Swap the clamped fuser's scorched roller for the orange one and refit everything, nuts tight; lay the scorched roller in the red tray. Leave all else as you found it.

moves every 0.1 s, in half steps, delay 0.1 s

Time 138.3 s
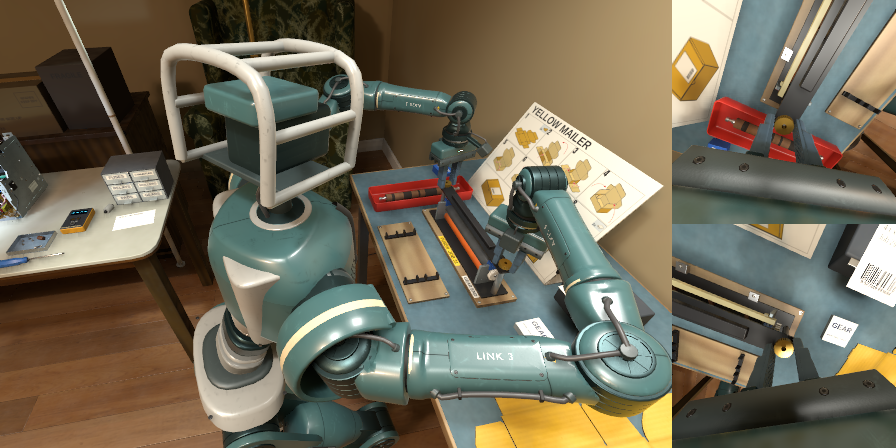C541 R586645379504600508567503425025e577600301 L572645453500600500406500465025e502591480

R500500500505612509500 L500502500500612500500
R500500500506612511500e496488497 L500502500502614499500
R500500500506612511500 L501502502502614499500
R500500500506612508500 L501502502500614500500
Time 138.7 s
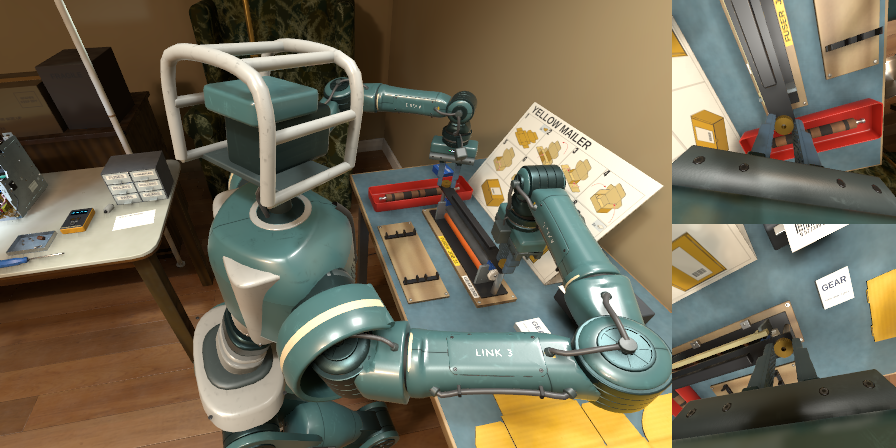C541 R586645379504600507492507401024e577598301 L572645453500600500411500545024e502593480

R500500500506612508500 L501502502500612500500
R502500499506612508500e495486491 L501502502502612499500
R501500497506612508500 L502502499501614497500
R499500498506612508500 L502502499501614497500
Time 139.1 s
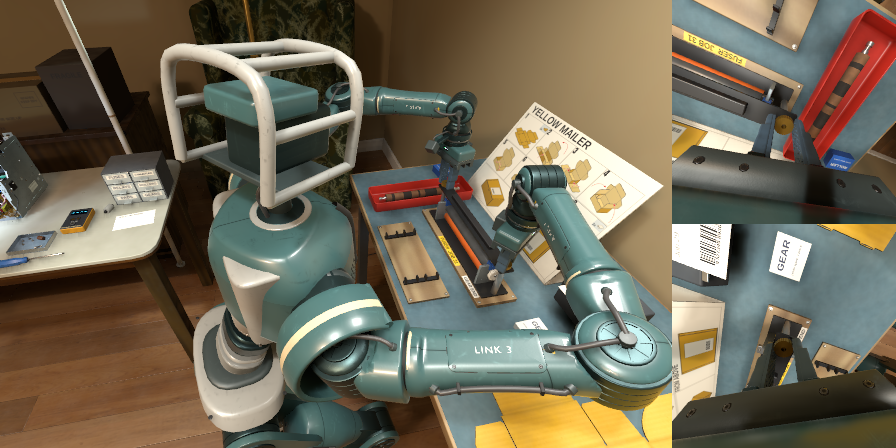C541 R586645379504600507420507441024e576596301 L572645453500600500475500597024e503596481

R499500498505612509500 L502502499502612499500
R499500498503612510500 L502502499502612499500e502502499
R499500498503612510500e494482501 L502502499500614500500
R499500498505612509500 L502502499500614500500
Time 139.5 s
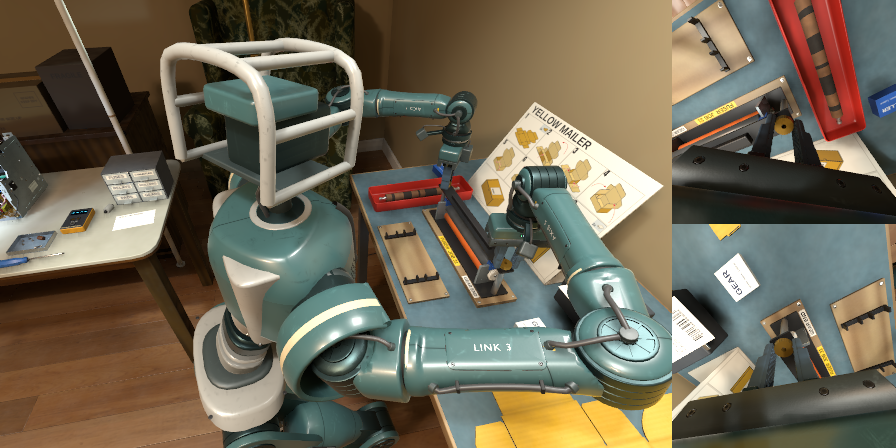C541 R587645379504600508402502521024e575593300 L572645453500600500556500583024e503597481

R499500498505612509500 L502502499499614498500
R499500498504612512500 L502502499499614498500
R497500499506612511500e494482501 L502502499501612497500
R497500499506612511500 L500502500501612497500
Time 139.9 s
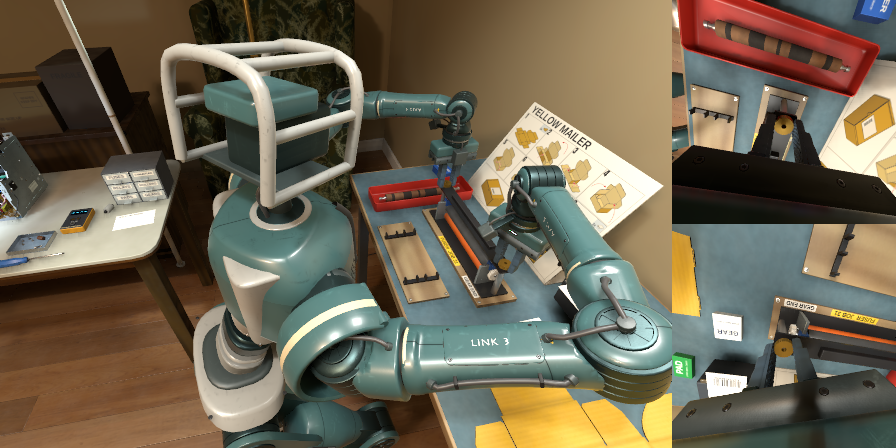C541 R587645379505600507451496587024e574590301 L572645453500600500599500511024e503600482

R497500499507612510500 L499502498502614499500
R497500499507612510500 L499502498500614500500
R498500501507610510500 L499502498500612500500
R500500500505598509500e491482500 L500502500500598500500e500500500
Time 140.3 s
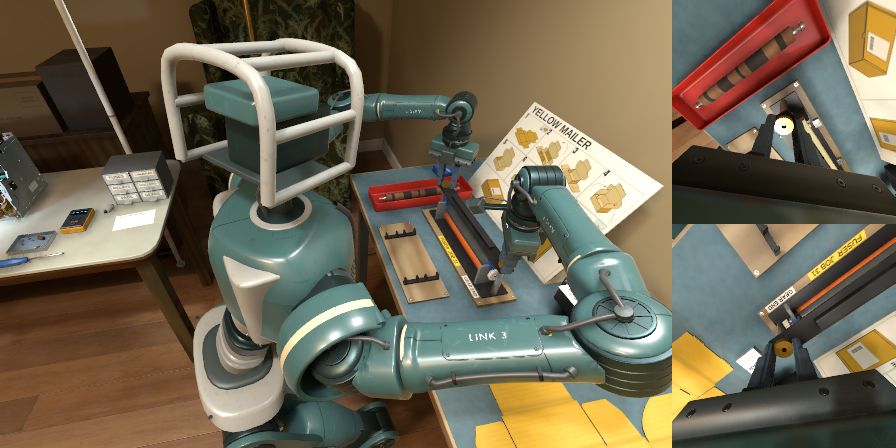C541 R586645379504600507532492594025e573587301 L573645453500600500574500433025e504602482

R502500499503580505500 L500502500500578500500
R499500498504546503500 L500500500500546500500
R500500500503518501500
hold
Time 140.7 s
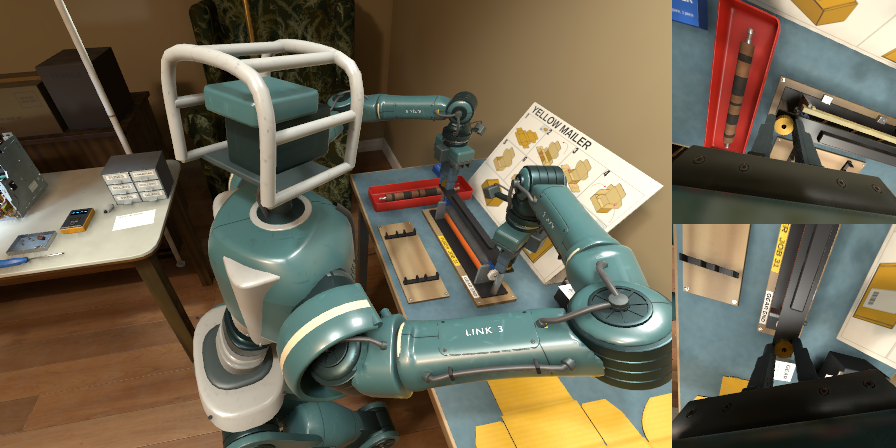C541 R586645379504600508577492563025e572584301 L573645453500600500527500404025e504602482

hold
hold
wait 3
R499500498501526502500 L500500500500528500500
R499500498502546504500 L500500500500548500500
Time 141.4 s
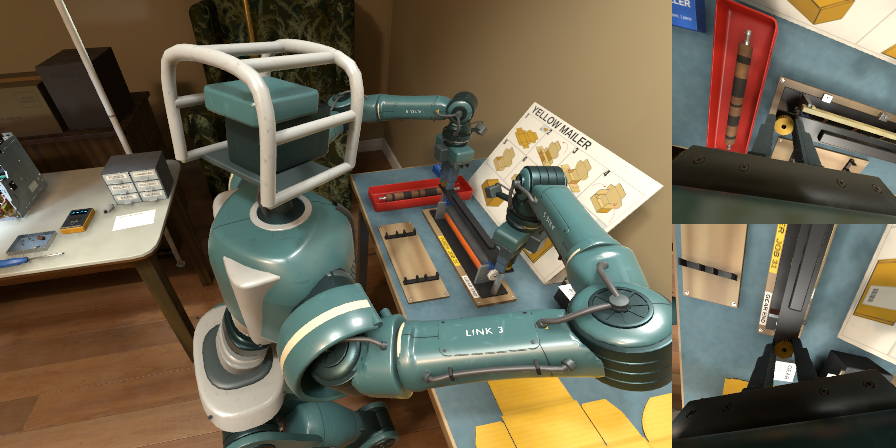C541 R586645379504600508580493560025e572584301 L573645453500600500524500403025e504602482

R500500500501536502500 L500500500500536500500
hold
R500500500502504499500
hold
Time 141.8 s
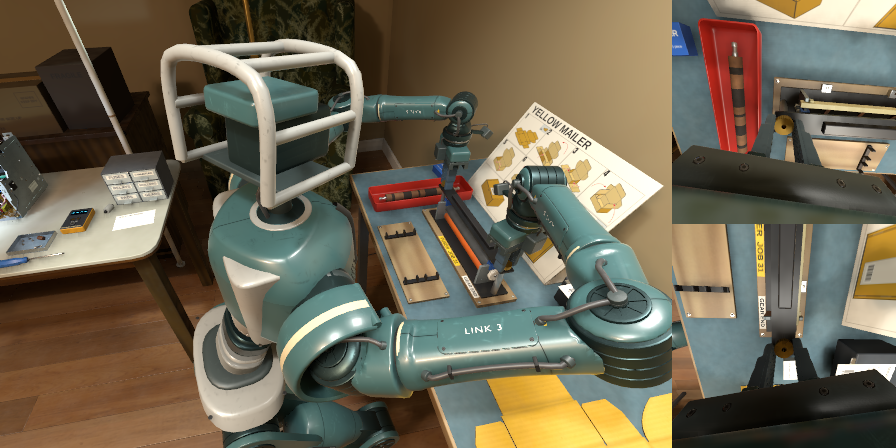C541 R586645379504600507590494542025e571583302 L573645453500600500503500400025e504603482

hold
R500500500500500500510 L500500500500502500510
R500500500500500500508 L500500500500502500508
hold
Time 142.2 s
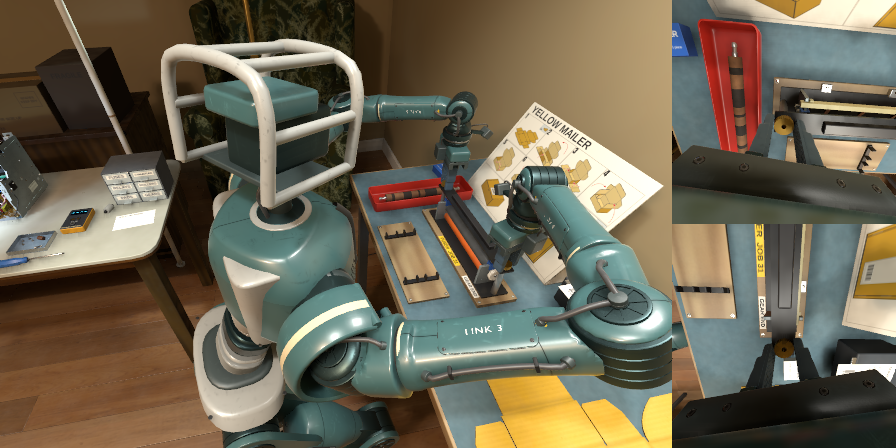C541 R586645379503600507591494542033e571583301 L573645453500600500502500400032e504603482

hold
R500496500 L500496500
R497480499 L497480499
R494460497500498500500 L494460501500496500500
R478444484497486499500 L473444505500486500500
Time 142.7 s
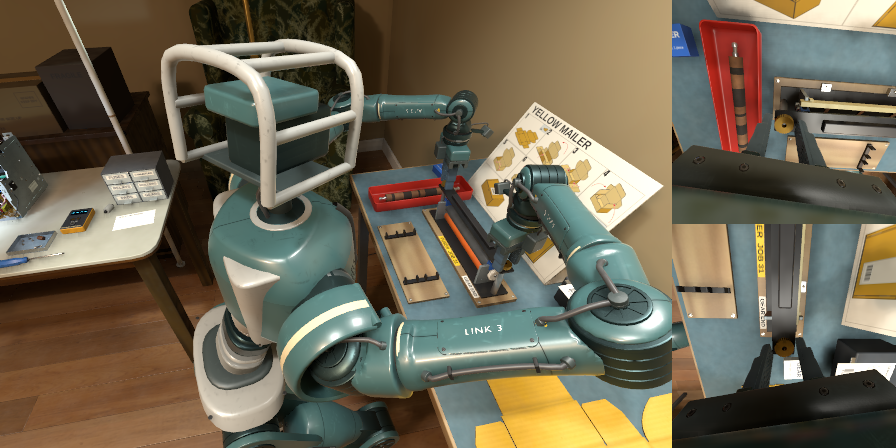C541 R586643379504600508591494542033e571582301 L572643453500600500502500400032e504602482

R457440470494474501527 L451440510500474500527
R444444462492466502500 L436444516500466500500e448472525
R440454459492462502500 L431454516500462500500e438464524
R450468465494468501500 L443466512500468500500e446468517
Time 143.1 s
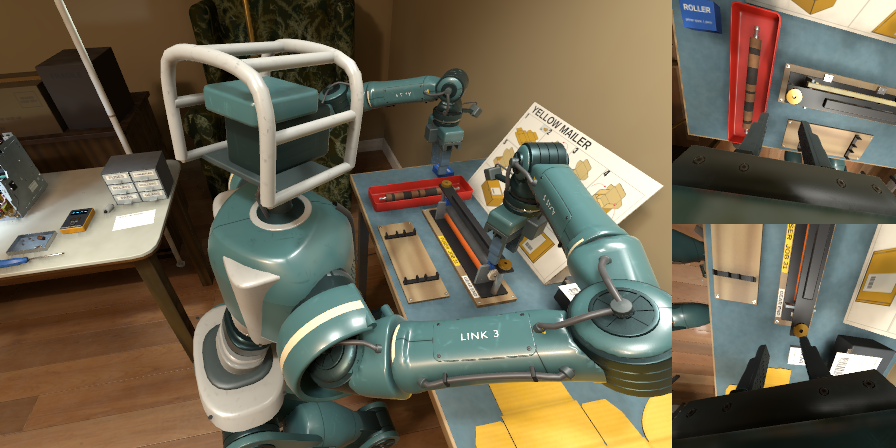C541 R578631373502600505582495557048e567578296 L563631455500600500520500402047e497596485

R465478476495478503500 L460476510500478500500e465486511
R483488489496490502500 L480488506
hold
hold
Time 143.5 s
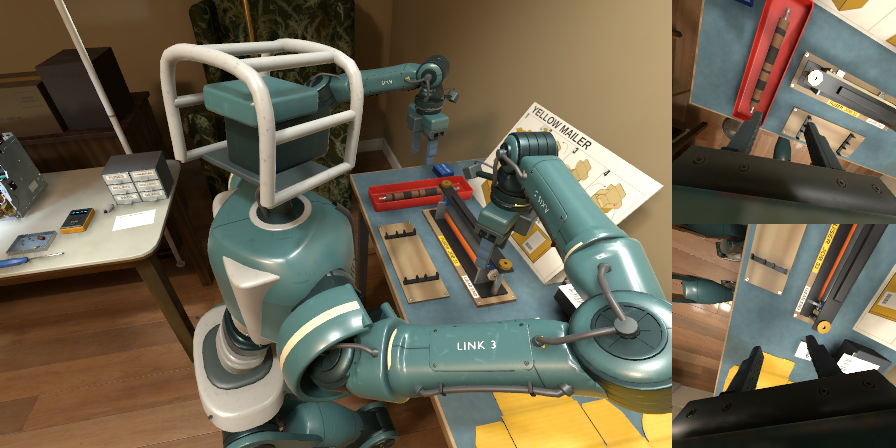C541 R570626368501600501571498570060e565576292 L554625458501600500536500407059e488592488

hold
hold
hold
hold
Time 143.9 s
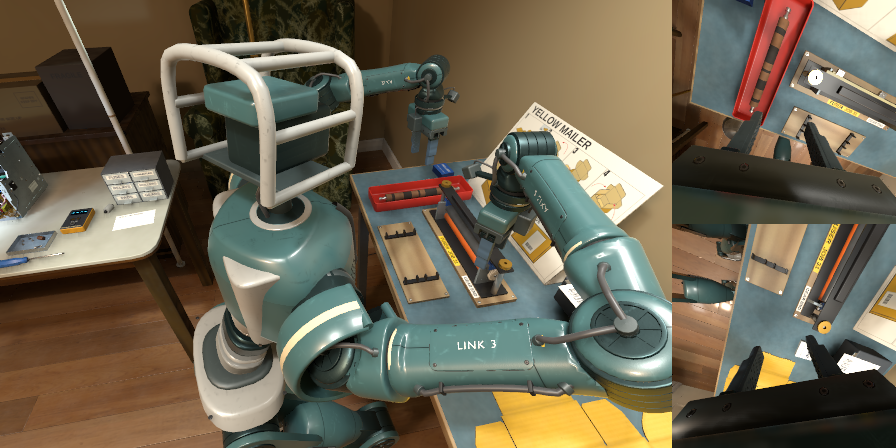C541 R570626368501600501571499570060e565576293 L554625457500600500536500407059e488592488

hold
hold
hold
hold
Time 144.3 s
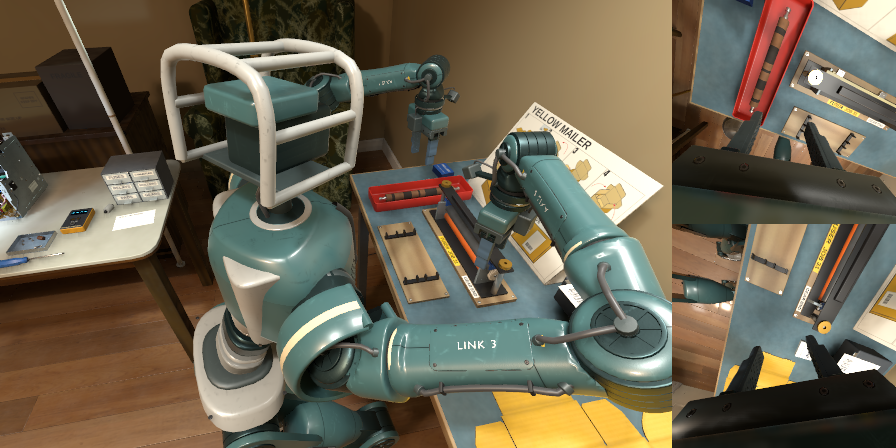C541 R570626368501600501571499570060e565576293 L554625457500600500536500407059e488592488

done
